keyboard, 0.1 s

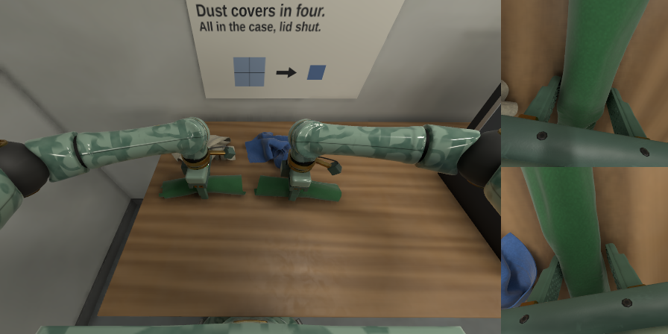R 127 497 310, -1 100 0, -7 0 -100, 53. L -139 501 320, -1 100 -1, 0 -1 -100, 59. Base. Head 0 52. Camera 517, 0 78 62, 100 0 0

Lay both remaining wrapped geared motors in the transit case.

R> f1 x6 L> s1 x7
